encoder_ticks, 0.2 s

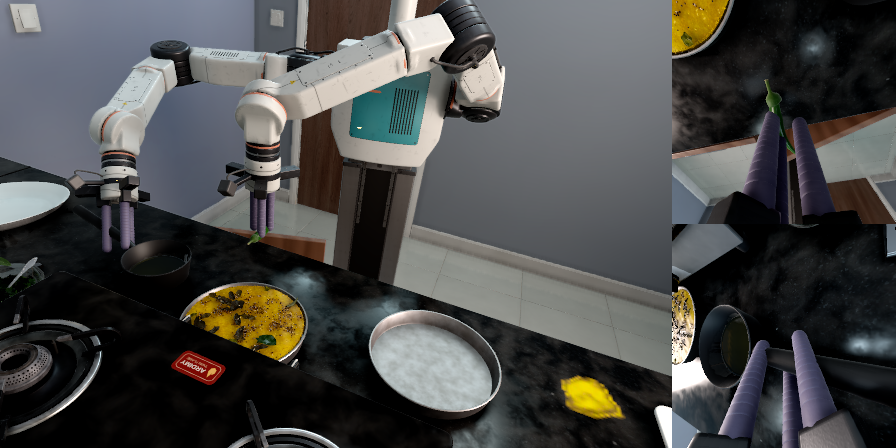R joints 96 90 73 104 86 46 153, 630 -480 32, 59 28 -76, 41 -91 -1, 33. L joints 121 -16 55 72 -22 -76 74, 544 -218 75, 0 0 -100, -26 -96 0, 20. Torso joints 704. Camera 1270 8 518, -87 -9 -49, -15 98 10
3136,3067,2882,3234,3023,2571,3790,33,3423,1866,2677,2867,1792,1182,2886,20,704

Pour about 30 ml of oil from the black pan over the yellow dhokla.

3149,3074,2891,3239,3022,2593,3784,0,3423,1867,2678,2869,1792,1182,2887,17,704
